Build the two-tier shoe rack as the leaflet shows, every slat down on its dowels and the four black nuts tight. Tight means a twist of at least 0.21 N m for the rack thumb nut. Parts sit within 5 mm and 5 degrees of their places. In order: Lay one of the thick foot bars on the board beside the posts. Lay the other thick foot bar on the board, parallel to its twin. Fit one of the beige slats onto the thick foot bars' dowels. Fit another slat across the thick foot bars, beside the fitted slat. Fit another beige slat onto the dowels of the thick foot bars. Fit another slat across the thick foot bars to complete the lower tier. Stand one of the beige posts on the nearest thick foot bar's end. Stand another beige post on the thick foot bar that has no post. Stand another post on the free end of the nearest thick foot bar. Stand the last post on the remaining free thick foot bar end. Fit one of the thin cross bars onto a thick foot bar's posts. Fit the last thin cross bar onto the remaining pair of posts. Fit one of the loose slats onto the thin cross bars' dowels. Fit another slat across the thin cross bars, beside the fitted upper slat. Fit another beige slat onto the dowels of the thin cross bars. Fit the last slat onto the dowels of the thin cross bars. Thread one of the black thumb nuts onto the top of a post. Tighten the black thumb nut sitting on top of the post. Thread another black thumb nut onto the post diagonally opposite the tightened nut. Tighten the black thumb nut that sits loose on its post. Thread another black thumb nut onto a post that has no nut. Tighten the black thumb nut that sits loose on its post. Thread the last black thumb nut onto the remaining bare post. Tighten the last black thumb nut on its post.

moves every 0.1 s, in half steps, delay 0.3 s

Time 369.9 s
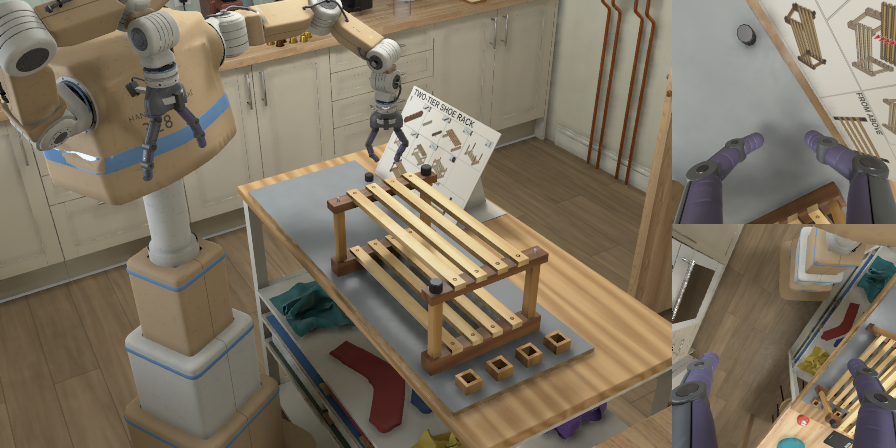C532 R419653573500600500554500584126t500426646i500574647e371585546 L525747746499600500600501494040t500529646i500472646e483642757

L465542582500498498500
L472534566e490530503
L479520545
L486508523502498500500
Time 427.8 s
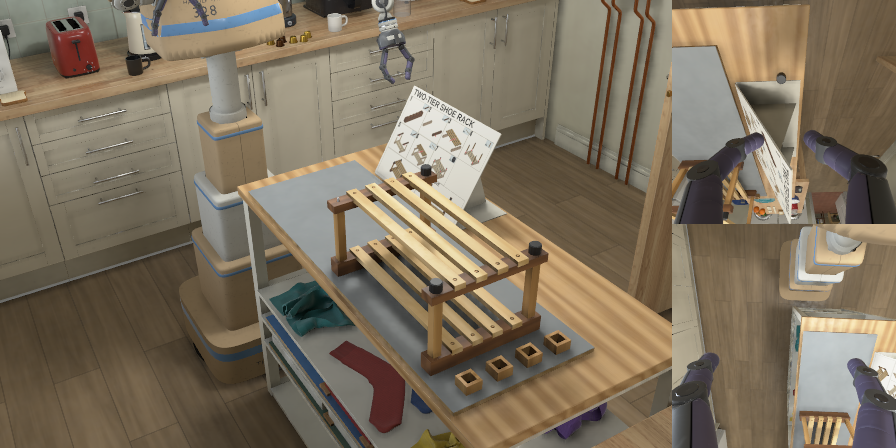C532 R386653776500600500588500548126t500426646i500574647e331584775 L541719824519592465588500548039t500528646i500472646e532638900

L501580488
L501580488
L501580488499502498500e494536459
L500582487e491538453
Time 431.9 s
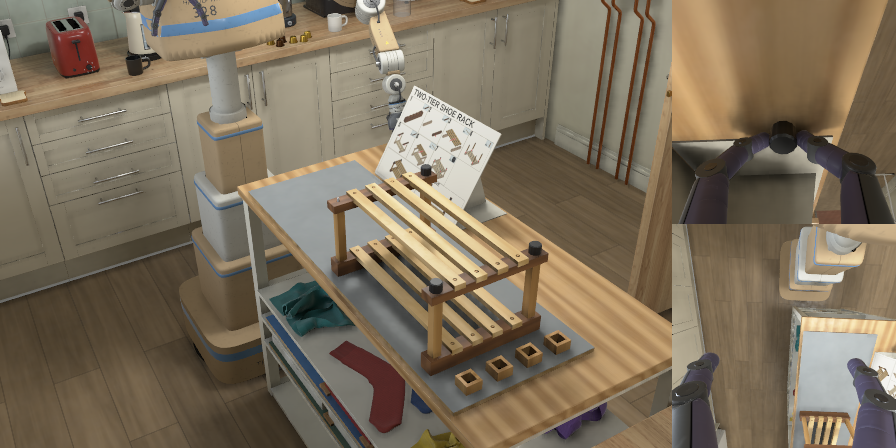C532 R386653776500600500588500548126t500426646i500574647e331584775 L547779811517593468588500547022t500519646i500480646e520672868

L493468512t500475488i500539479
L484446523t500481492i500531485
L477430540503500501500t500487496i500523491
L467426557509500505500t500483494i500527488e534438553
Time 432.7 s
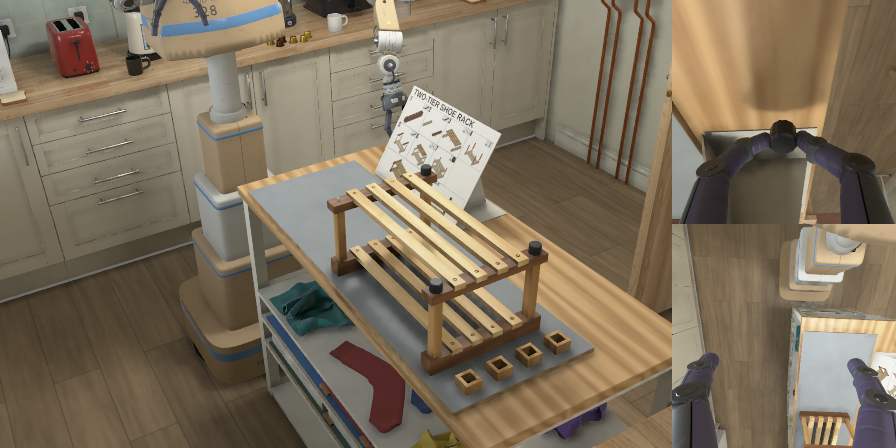C532 R386653776500600500588500548126t500426646i500574647e331584775 L542764821516595472588500548021t500518646i500481646e528660880

Lt500469483i500544472
Lt500471485i500542475
L496498500501500502500t500477489i500534482
Lt500483493i500526488
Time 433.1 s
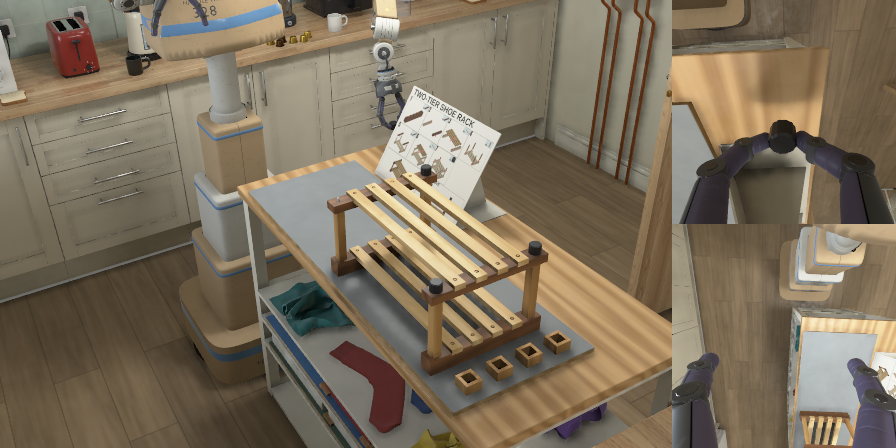C532 R386653776500600500588500548126t500426646i500574647e331584775 L537759830512597478588499547019t500517645i500481646e531654886

L496496502t500486494i500522491
hold
B500494500
B499484500
B497473500
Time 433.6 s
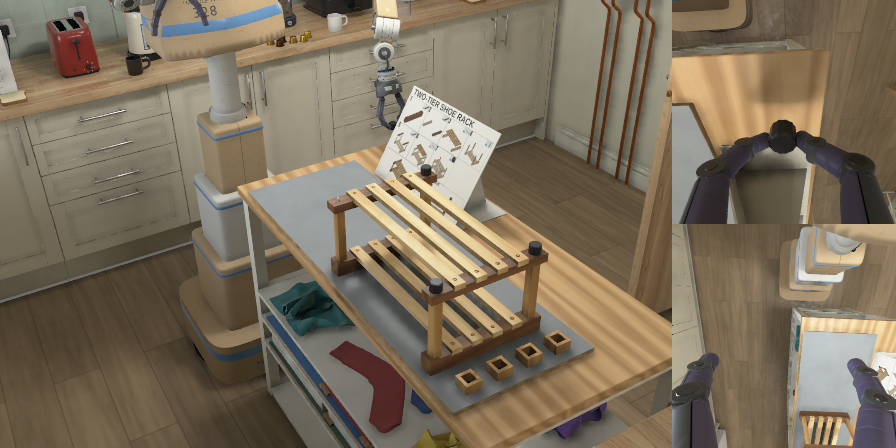C532 R386653776500600500588500548126t500426646i500574647e331584775 L537759829511597479588500547020t500518645i500481646e531654886

B496463499
B496454499
B496446499
B495440500
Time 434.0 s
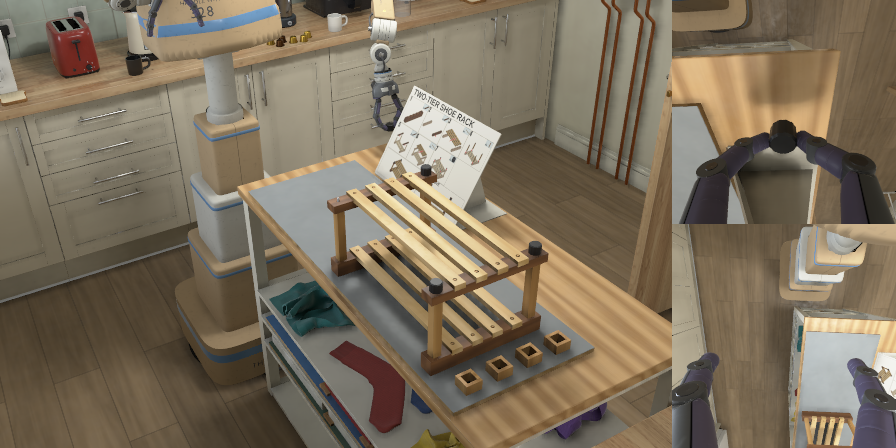C532 R381653774499600500588501548126t500426646i500574647e324585773 L532759827511597479588500547021t500518645i500481646e525654884

B495437500
B495435499
B495437499
B495441499
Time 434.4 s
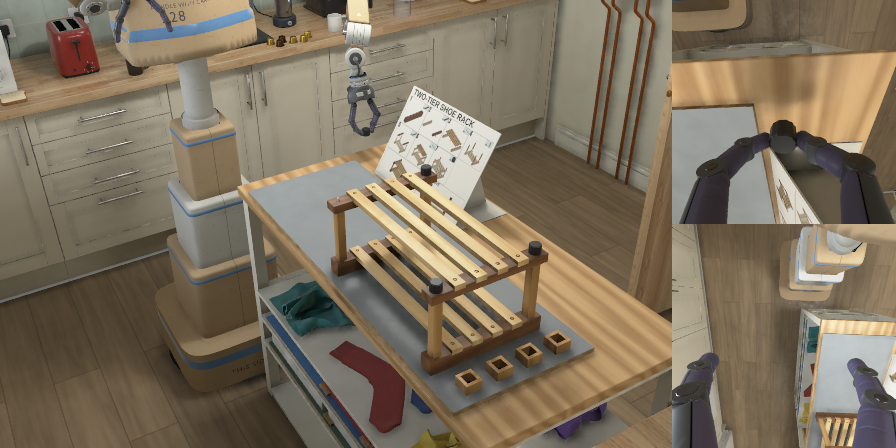C532 R360653765500600500588500547126t500426646i500574647e304584764 L511758818511597479588500547021t500518645i500481646e505654875

B495446499
B496453499
B497463500
B497473500
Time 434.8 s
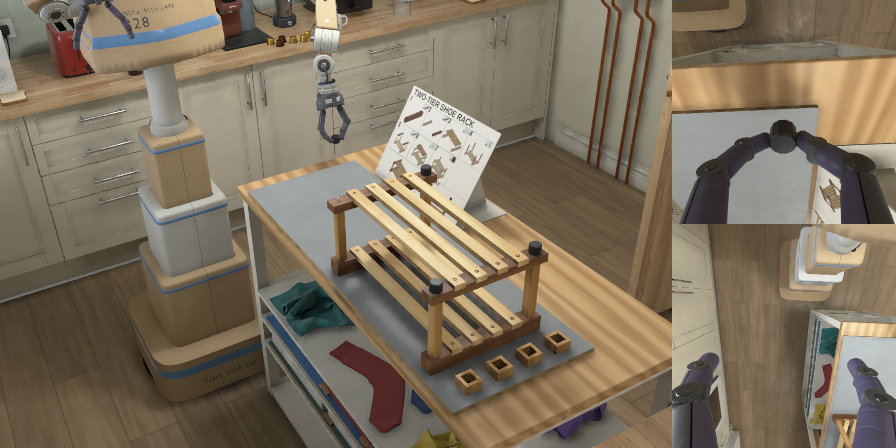C532 R335653754500600500588500547126t500426646i500574647e281584754 L486758807511597479588500547021t500518645i500481646e481654864

B498485500
B501493500
B507492500
B515485500
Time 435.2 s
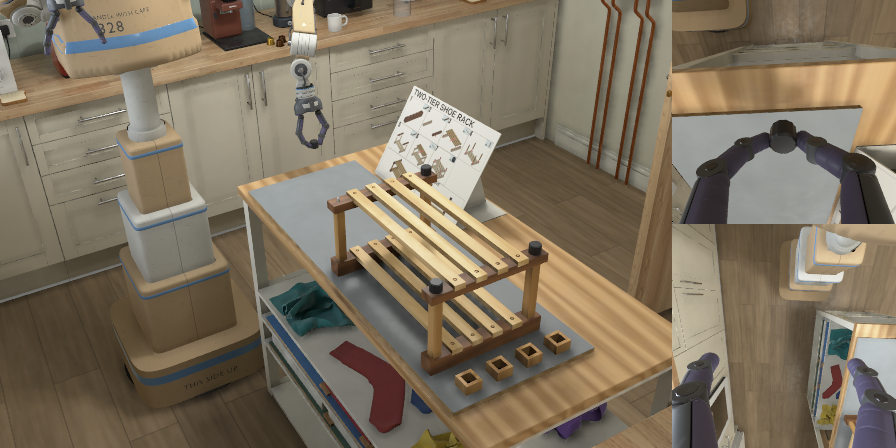C532 R319653747500600500588500547126t500426646i500574647e266584747 L471758800511597479589500547021t500518645i500481646e466654857

B523477500
B531469499
B536463499
B539460499
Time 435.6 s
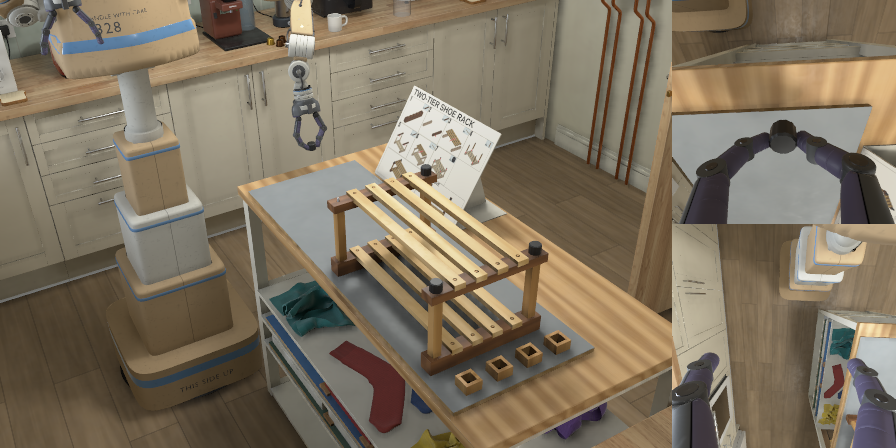C532 R319652745499600500588501547126t500426646i500574647e263584743 L470759797511597478588501547021t500518645i500481646e463654852

B540459500
B539460500
B536463500
B531468499
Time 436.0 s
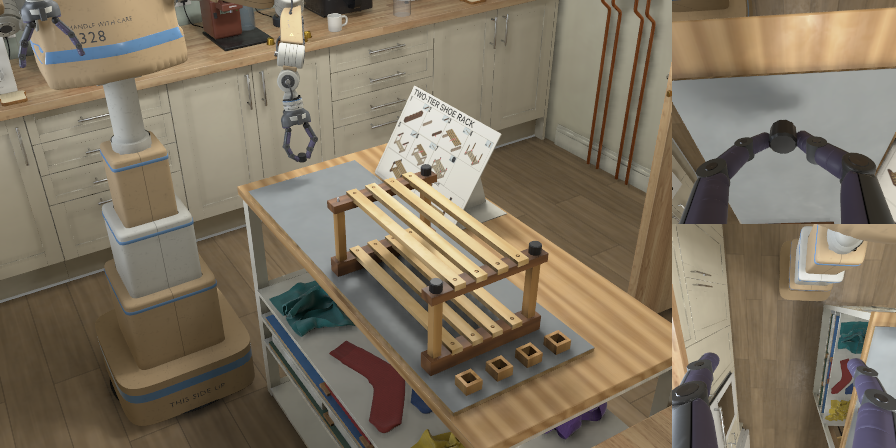C532 R312653726500600500588500547126t500426646i500574647e256585723 L463758778511597479589500546021t500518645i500481646e457654832

B524475499
B518481500
hold
B503498500
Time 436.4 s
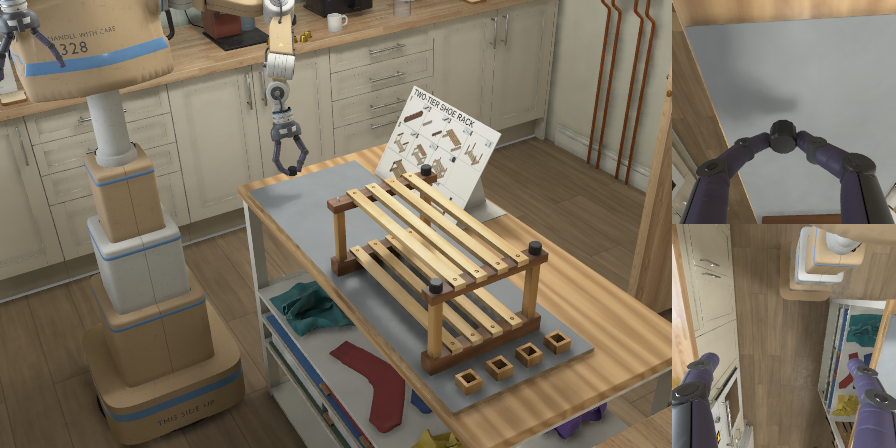C532 R305653703500600500588500547126t500426646i500574647e250584703 L456759755511597479589500546021t500518645i500481646e451654812

B504499502
B508499504
B511498506
L498498492 B515497508
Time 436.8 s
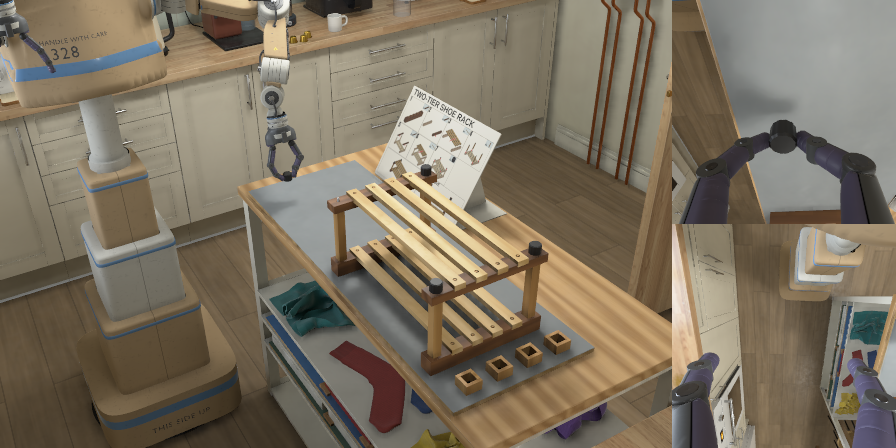C532 R302653696500600500588500547126t500426646i500574647e247584697 L454758749511597479589500546021t500518645i500481646e449654806

B519496510
B523496511
B526496513
B528495515
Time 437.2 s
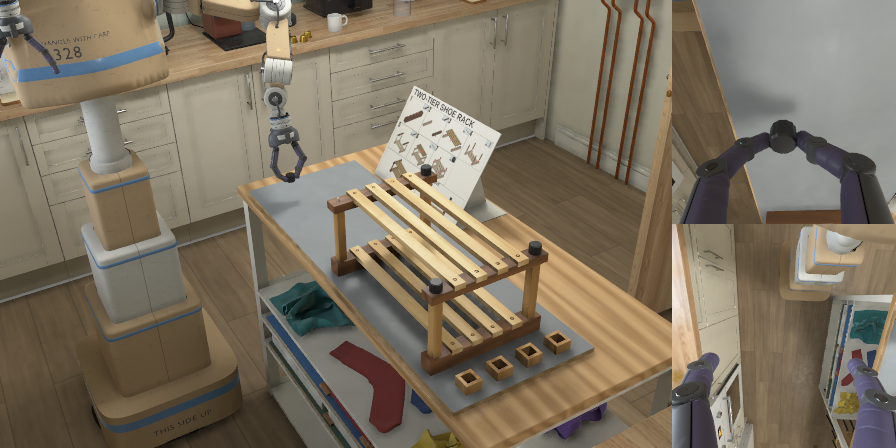C532 R306653692500600500588500548126t500426646i500574647e251584691 L456759747511597479588500548021t500518645i500481646e449654803

B532494517
B534494517
B538493519
B539493520
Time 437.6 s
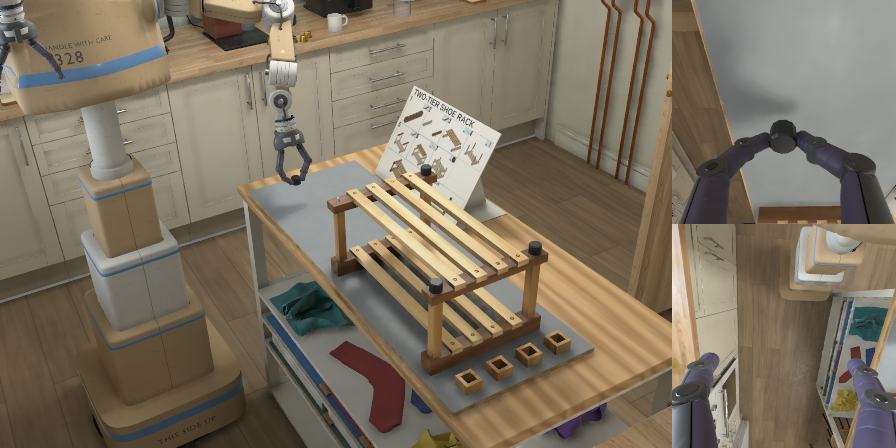C532 R312653682500600500586500552126t500426646i500574647e258584678 L461759742512597479586500551021t500518645i500481646e452654798

B542492521
B544492522
B545492523
B546492523
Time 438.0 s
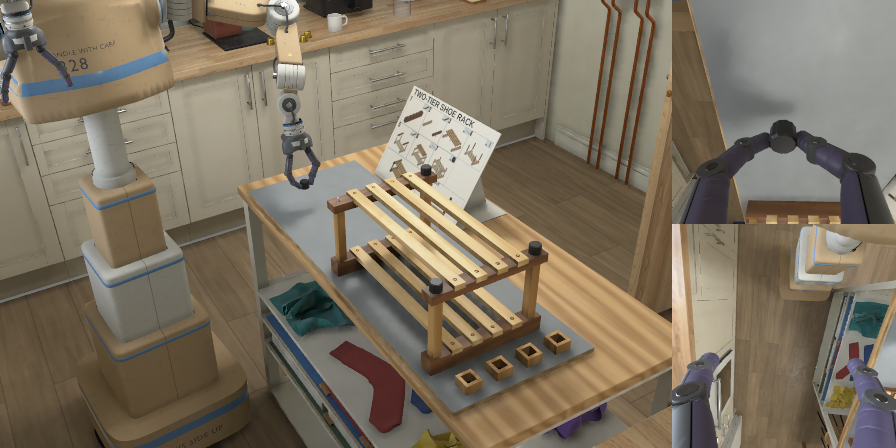C532 R323653667500600500583500556126t500426646i500574647e268584661 L468759735513597480583500556021t500518645i500481646e456654791

B547492524
B547492524
B548491524
B547491523
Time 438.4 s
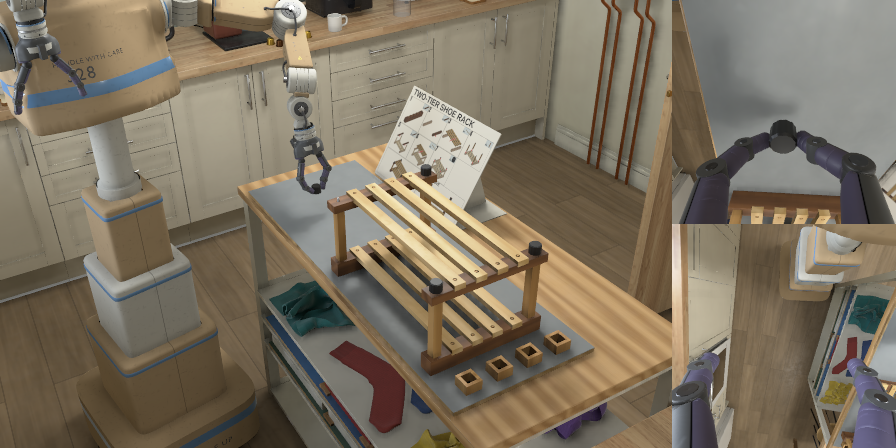C532 R336653650500600500579500562126t500426646i500574647e282584640 L476759727515597481579500561020t500518645i500481646e461654782

B547492524
B546492523
B546492523
B543492522
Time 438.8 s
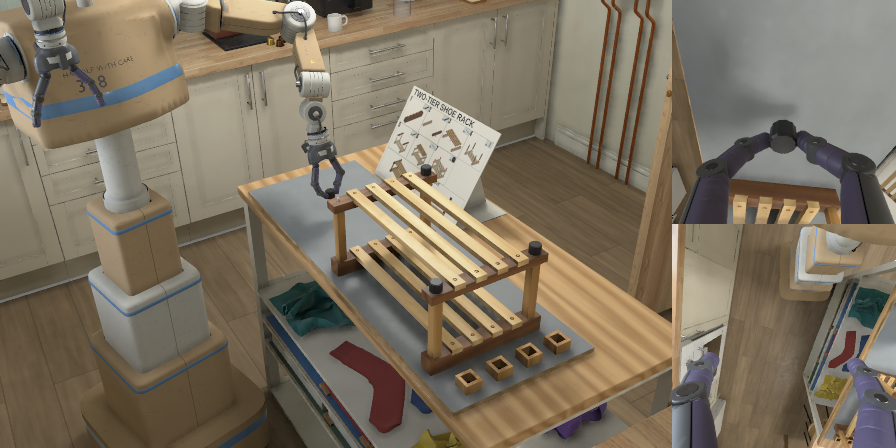C532 R352653633500600500574500567126t500426646i500574647e299584619 L487759720516597482575500566020t500518645i500481646e467654773

B541493521
B540493520
B538493519
B535494518
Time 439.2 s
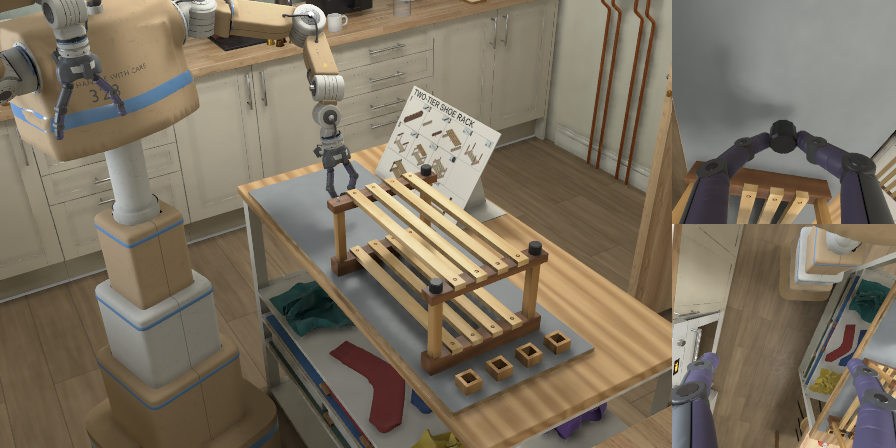C532 R369653617500600500570500572126t500426646i500574647e316584600 L497759713517597483570500571020t500518645i500481646e474654766

B532494517
B529494515
B527495513
B524496512
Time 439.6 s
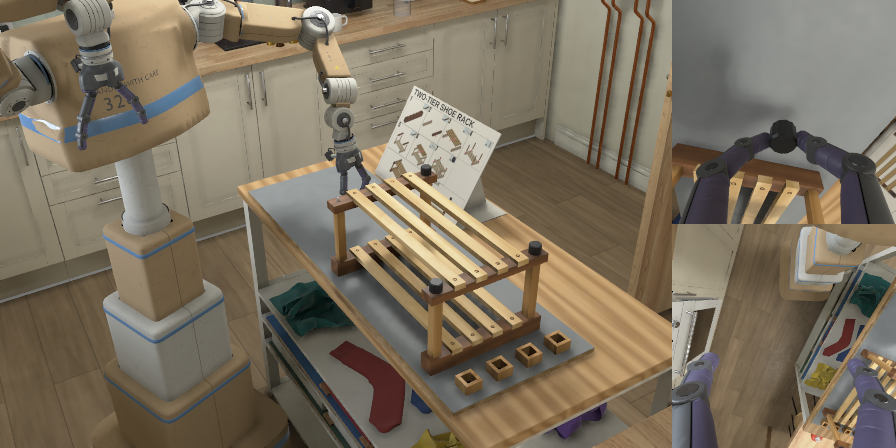C532 R383653605500600500565500576126t500426646i500574647e332584585 L506759708518597484566500575020t500518645i500481646e480654759

B520496510
B516497508
B513498507
B509498505
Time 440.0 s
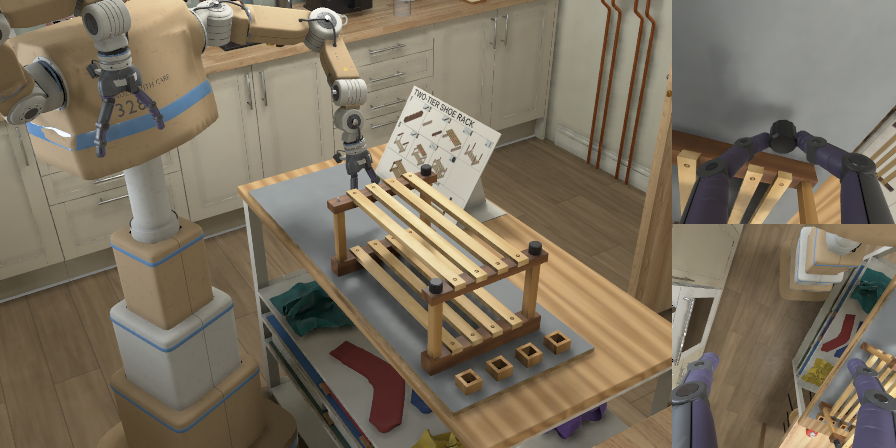C532 R394653597500600500562500578126t500426646i500574647e343584575 L512759705519597485563500578020t500518645i500481646e484654755

hold
hold
hold
hold
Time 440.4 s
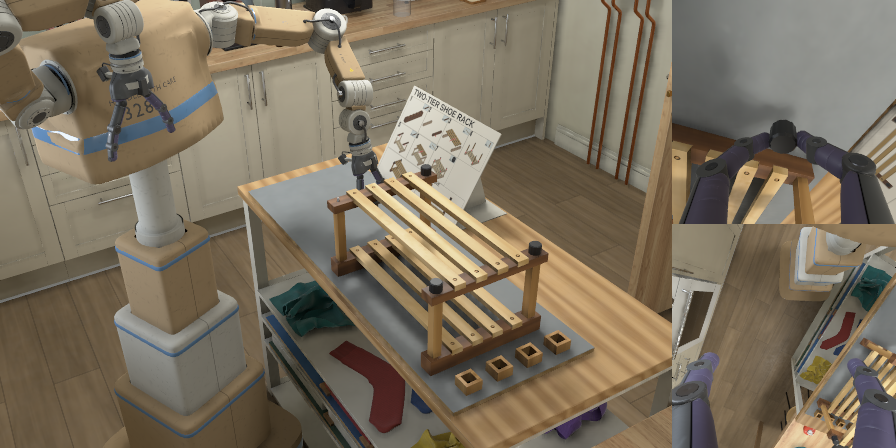C532 R399653593500600500561500579126t500426646i500574647e349584570 L515759704519597485561500579020t500518645i500481646e486654753

hold
hold
L494486492500494500500
L488470482500488500500
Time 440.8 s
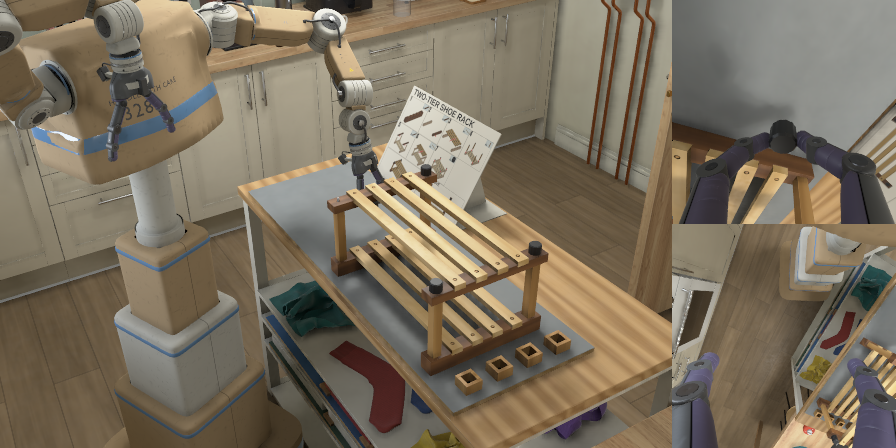C532 R399653593500600500561500580126t500426646i500574647e349584570 L515759704519597485561500579020t500518645i500481646e486654753

L481450466500478502500
L475432454502470504500
L471416443502462504500t500484493i500524489
L467408435502458504500t500480491i500529486
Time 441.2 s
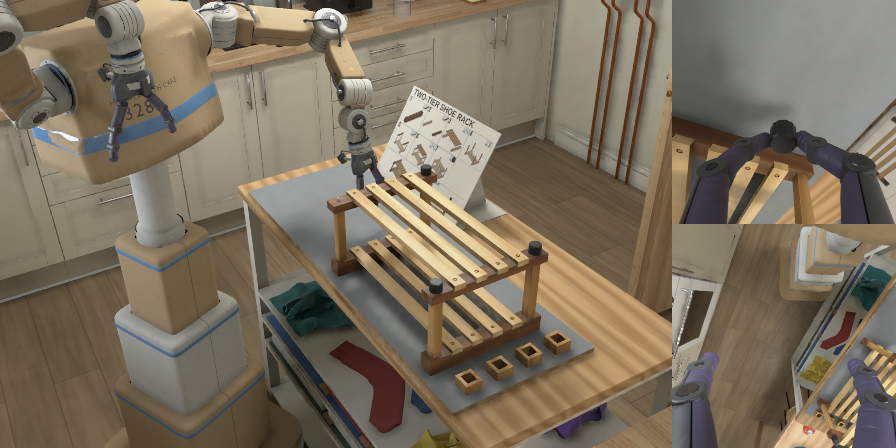C532 R400653593500600500561500580126t500426646i500574647e350584570 L514756702519597486558500582020t500518645i500481646e487653753

L467404433502456502500t500477489i500533483e520462420
L467408435504456502500t500474487i500537479e520440410
Re502502504 L463408433502452502500t500472485i500541476e512424396
L461414431504450500500t500469483i500544472e500418386
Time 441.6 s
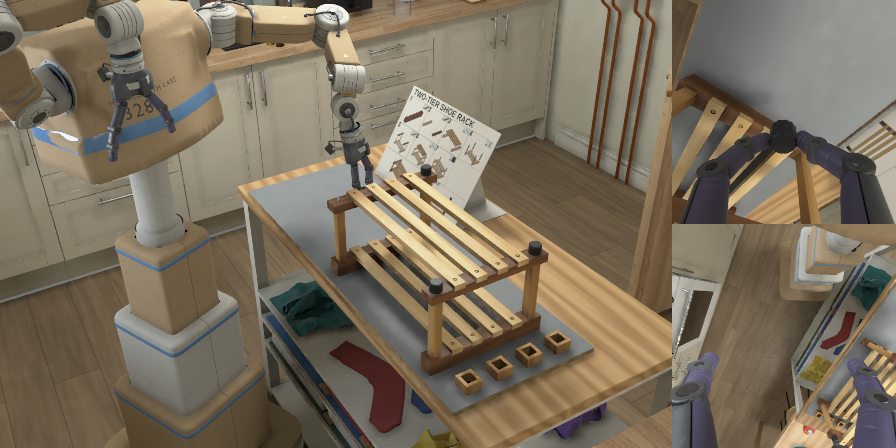C532 R399653593500600500561500580126t500426646i500574647e350584570 L509740691520598491535501594020t500518645i500481646e490648745

L459430423504446500500e488422378
L458448417502442498500e471430369
L458462419502444496500e460446375
L461468425502448496500e452458385
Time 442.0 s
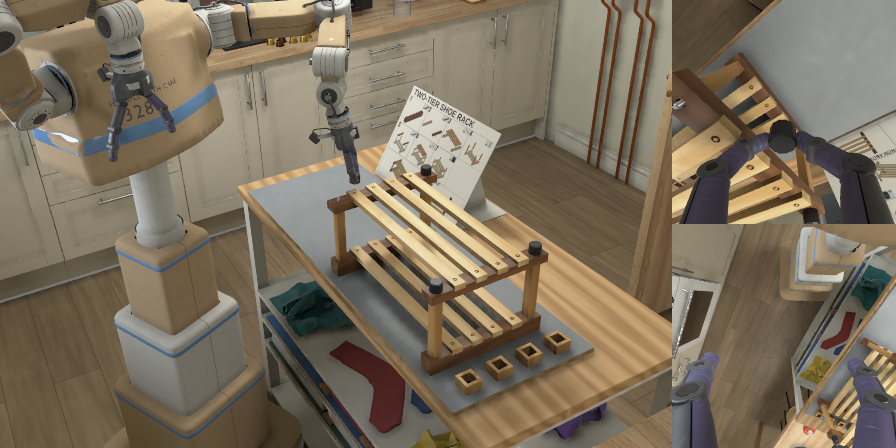C532 R399653593499600500561500580126t500426646i500574647e349584570 L502722677521598499503501600019t500517645i500481646e492634726

L469480447500462498500e458470419
L479490466500476498500e469482447
L490496486500488498500e483494472
Lt500475487i500538478
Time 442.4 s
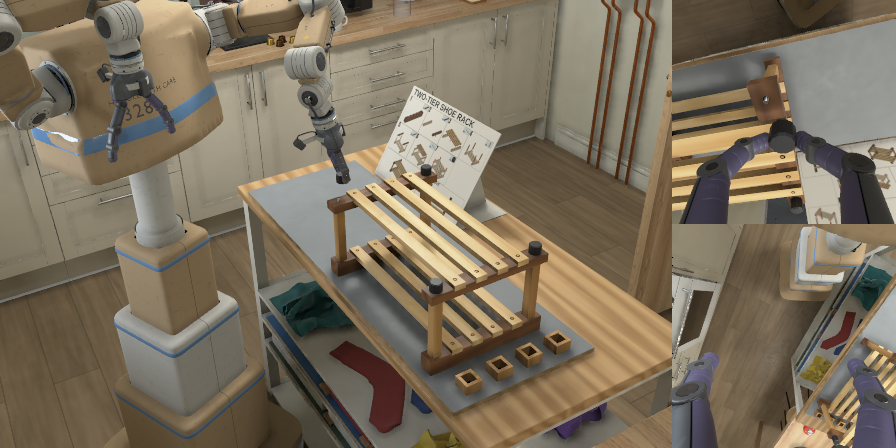C532 R399653593500600500561500580126t500426646i500574647e349584570 L494714660522597509463499593019t500517645i500481646e485621701

Lt500480491i500531485
Lt500486495i500522491
hold
Lt500486495
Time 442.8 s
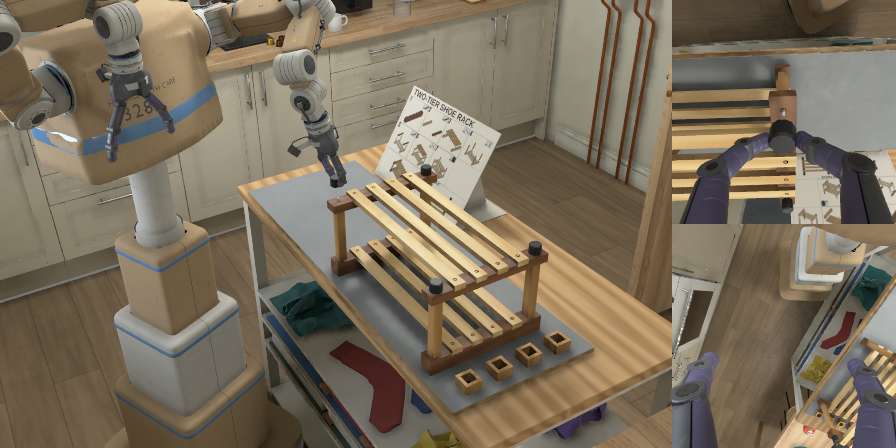C532 R399653593500600500561500580126t500426646i500574647e349584570 L492713655522597512453500588019t500517645i500481646e480619693

hold
L500498504
hold
hold
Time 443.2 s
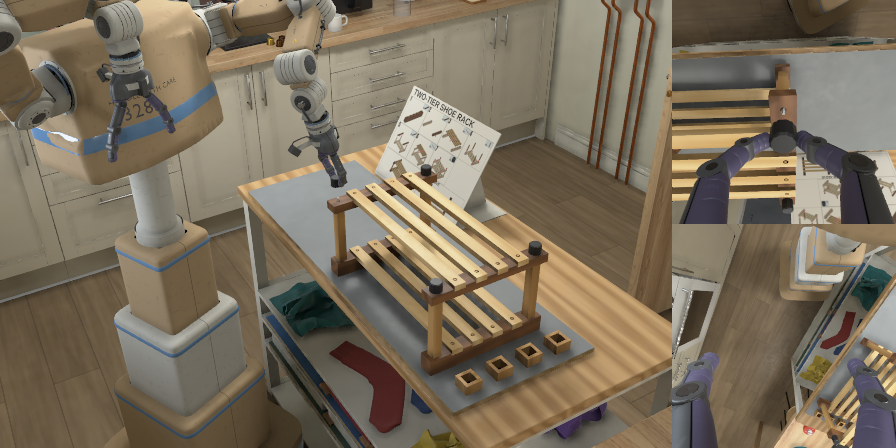C532 R399653593500600500561500580126t500426646i500574647e349584570 L492713656522597512453500588020t500519646i500481646e481619693

hold
L498500502
L498506502
L498508504
L498508504
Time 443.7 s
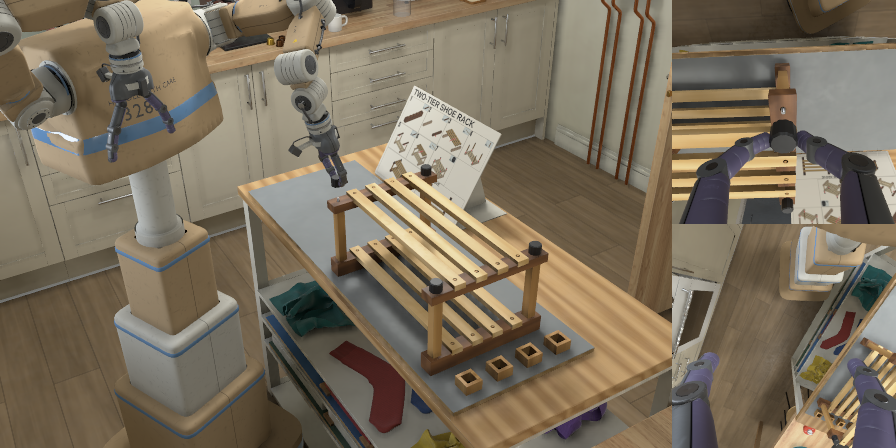C532 R399653593500600500561500580126t500426646i500574647e349584570 L492713656522597512453500588020t500519646i500481646e481619694

L498508502
L498510502
L498510502
L500508504
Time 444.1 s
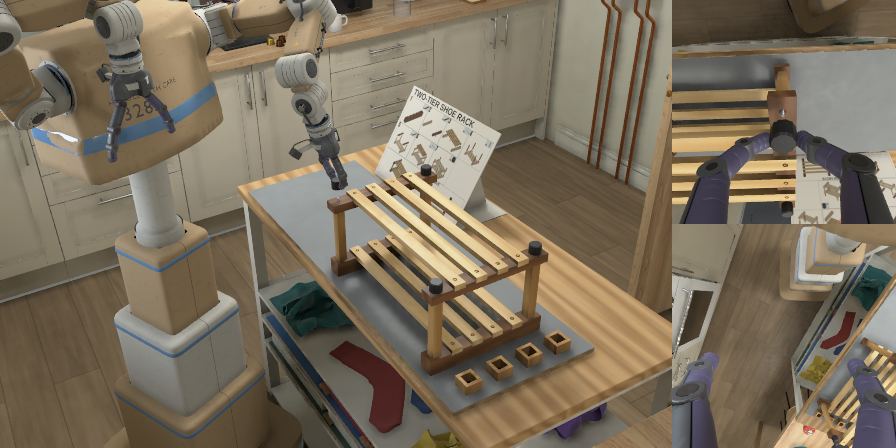C532 R399653593500600500561500580126t500426646i500574647e349584570 L492715656522597512453500588020t500519646i500481646e481620693

L500508504
L498510504
L498510502
L498508502
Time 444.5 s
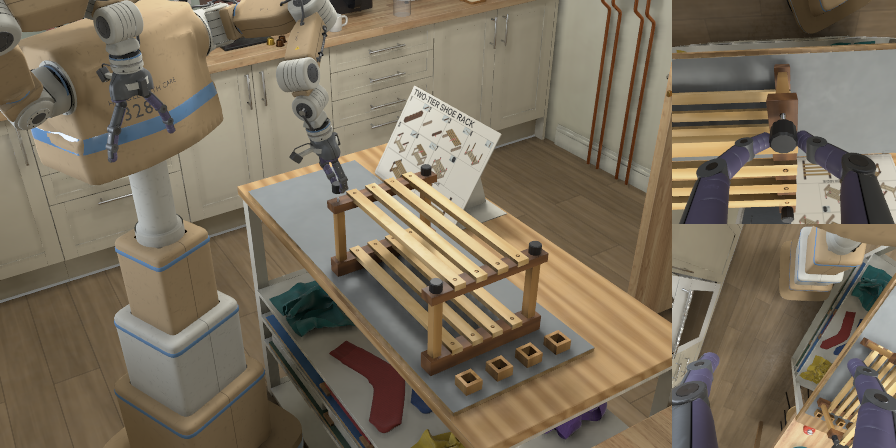C532 R399653593500600500561500580126t500426646i500574647e349584570 L492718656521597512453500588020t500519646i500481646e481622693

L498508502
L498508502
L498508502
L498506502
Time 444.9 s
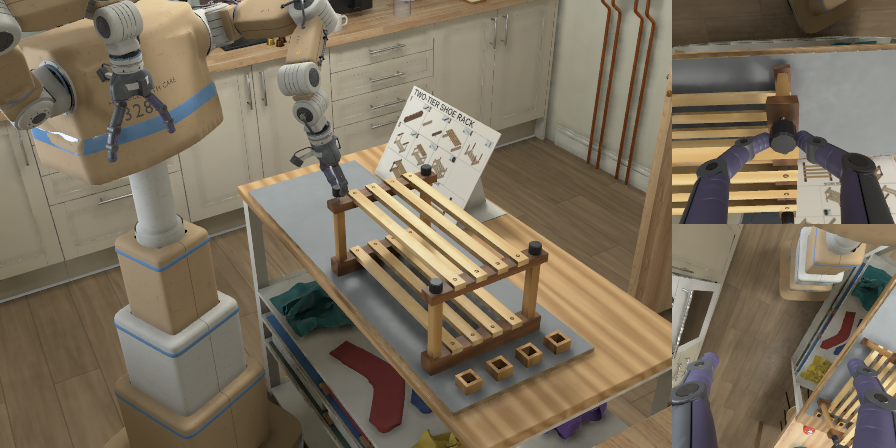C532 R399653593500600500561500580126t500426646i500574647e349584570 L492720656521597512453500588020t500519646i500481646e481624693

L498504504
L498504504
L498504502
L498504502
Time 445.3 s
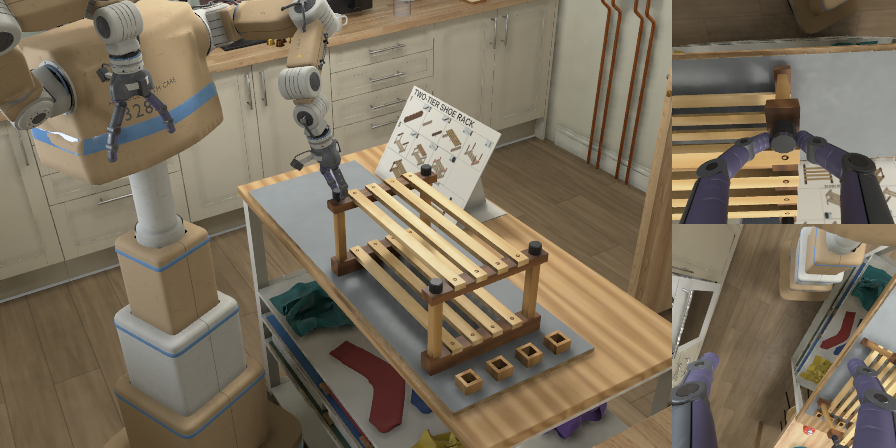C532 R399653593500600500561500580126t500426646i500574647e349584570 L492722656522597512453500588020t500519646i500481646e482625692

L498504502
hold
Lt500483493i500524490
Lt500480491i500528487
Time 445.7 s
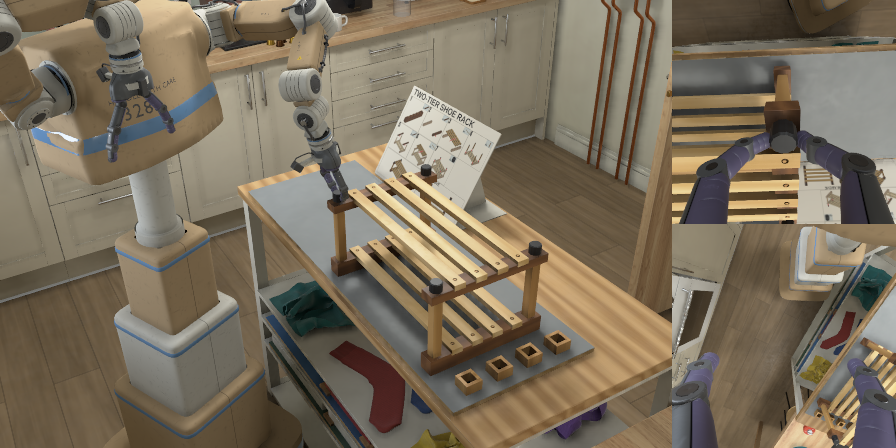C532 R399653593500600500561500580126t500426646i500574647e349584570 L492724656522597512453500588020t500519646i500481646e482626692

Lt500476489i500532484
Lt500474487i500536480
Lt500471484i500540476
L498500502t500478490i500531485
Lt500494498i500510497
Lt500502500i500499500
Lt500504500i500497500
L498500504t500505500i500496500
Lt500503500
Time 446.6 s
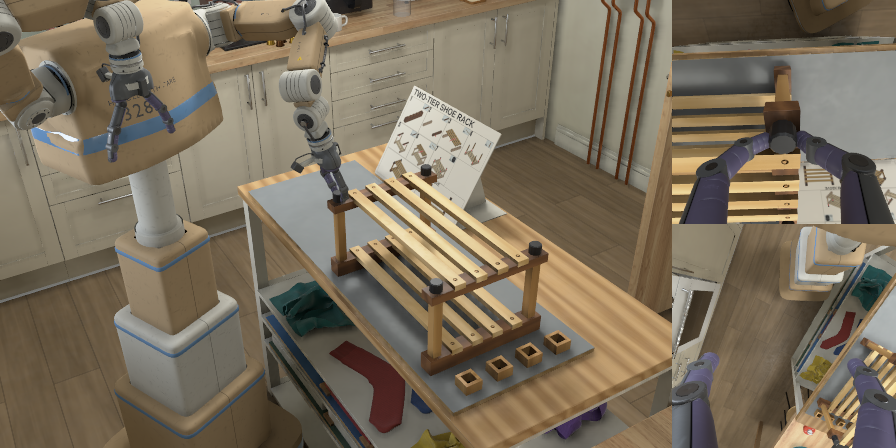C532 R399653593500600500561500580126t500426646i500574647e349584570 L492724656522597512453500588021t500518645i500481646e482627692

Lt500503500
hold
Lt500502500i500499500
Li500498501
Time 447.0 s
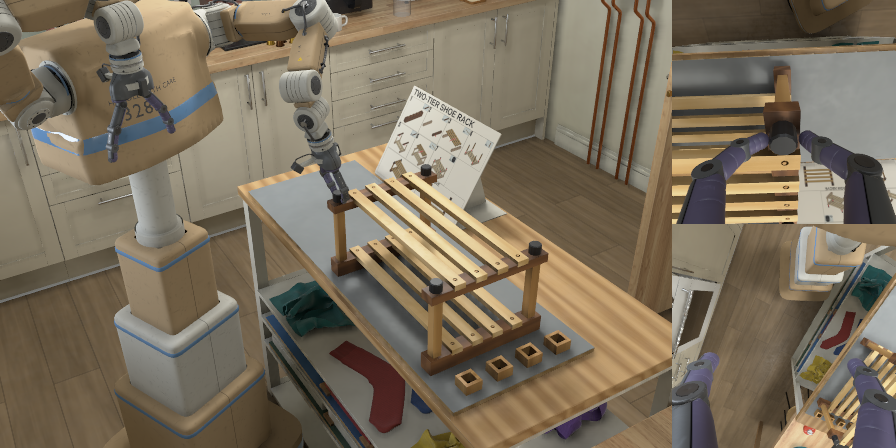C532 R399653593500600500561500580126t500426646i500574647e349584570 L492724656521597512453500588030t500524646i500477646e482627692

L498496502498500500500
L498496502496500506500
L500496502492500514500
L500496502488500522500
L500494502486500526500
L498494502486500522500
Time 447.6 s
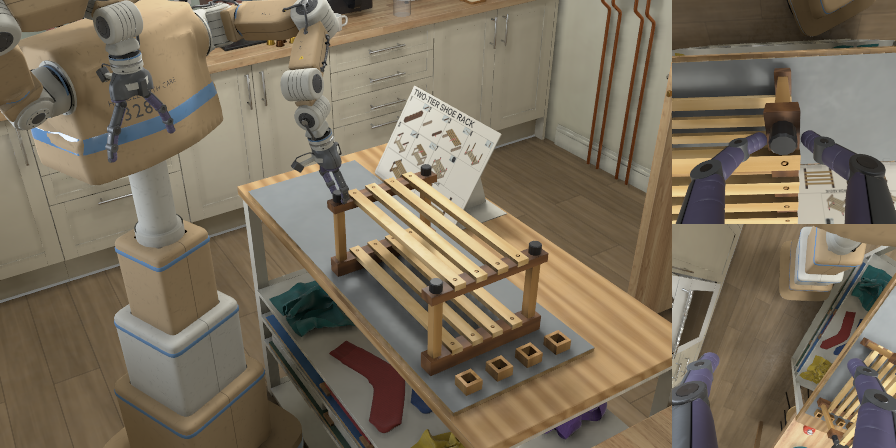C532 R399653593500600500561500580126t500426646i500574647e349584570 L492724656519598510453500588034t500526646i500475647e482627693

L498494502490500516500
hold
hold
L498498500
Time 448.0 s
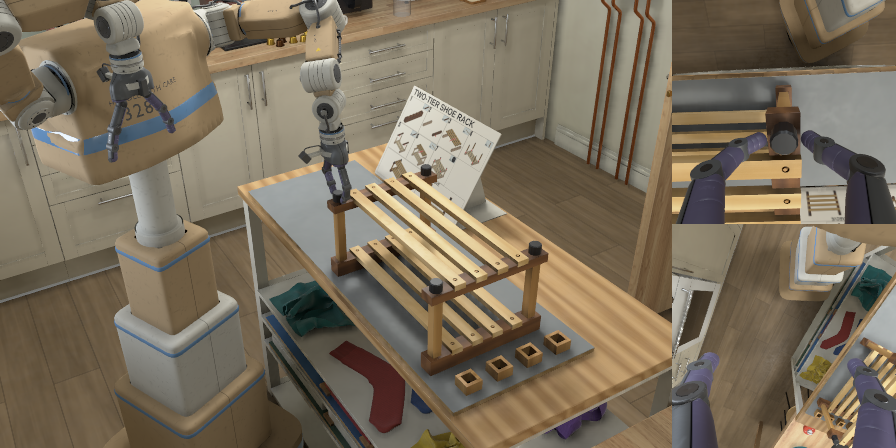C532 R399653593500600500561500580126t500426646i500574647e349584570 L492724656503600501453500588034t500526646i500475647e486627701

hold
hold
hold
L498498502498494500500
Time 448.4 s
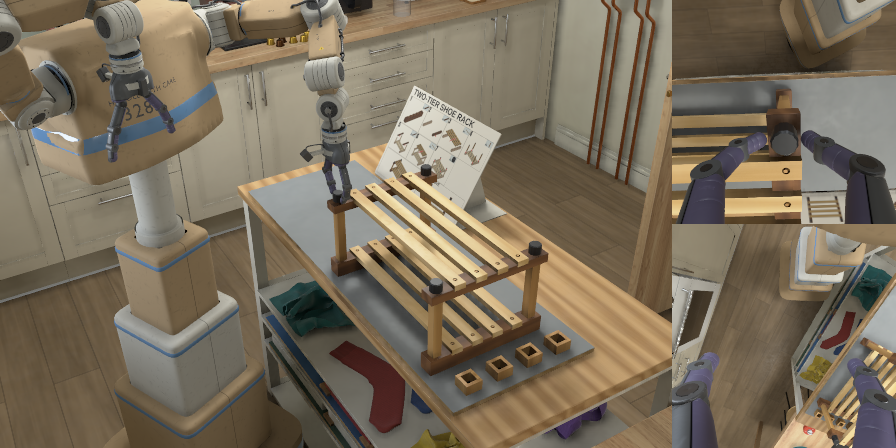C532 R399653593500600500561500580126t500426646i500574647e349584570 L492723656500600500453500588034t500526646i500475647e487628703

L496498502498468500500
L496498502500436500500e500510496
L498500504500420500500
L498500502500422500500
L498498502500452500500
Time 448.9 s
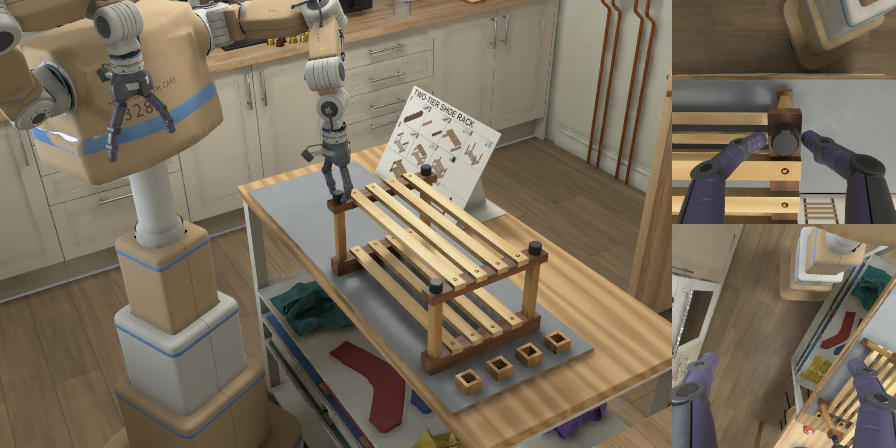C532 R399653593500600500561500580126t500426646i500574647e349584570 L492723655500600500445501583034t500526646i500475647e487628704

L498498502500482500500
hold
hold
Lt500496501i500505500
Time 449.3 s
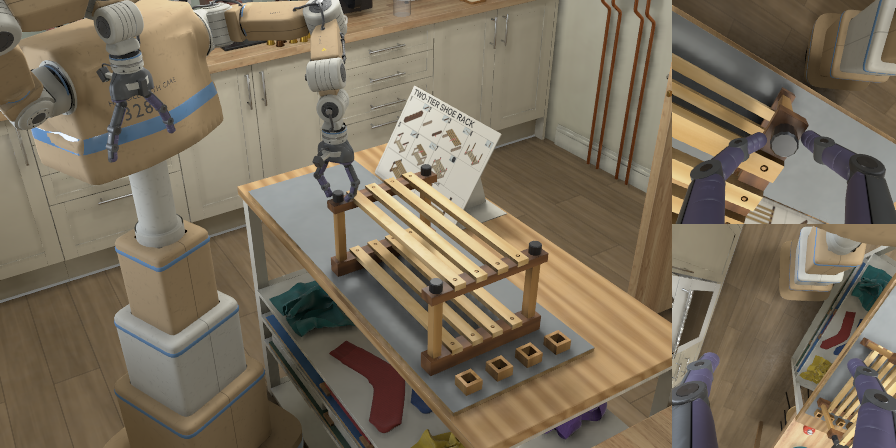C532 R399653593500600500561500580126t500426646i500574647e349584570 L492724656500600500412500547034t500526646i500475647e488631704

hold
Lt500496500i500505500
Lt500496499i500506499
Lt500487495i500518493
Lt500479491i500529486
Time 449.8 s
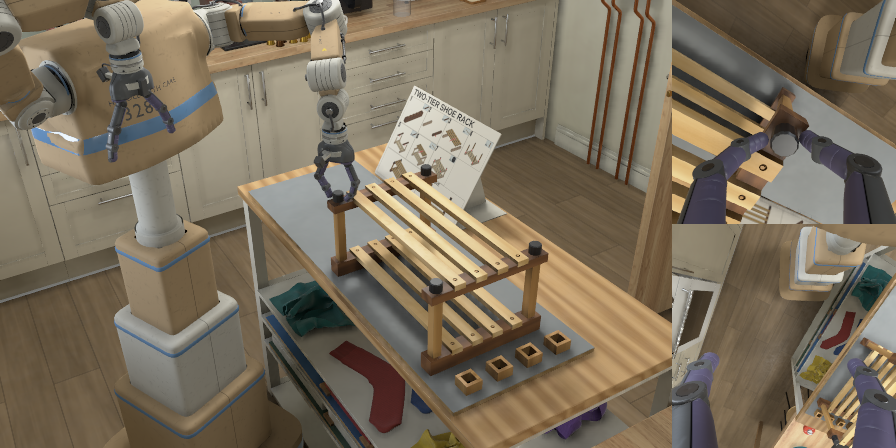C532 R399653593500600500561500580126t500426646i500574647e349584570 L492724656500600500411500546028t500523646i500478647e488631704

L496496502500508500500t500478490i500531484
L496496500500546500500t500479491i500529486e496488492
L498496500500586500500
L498496502500608500500i500530486
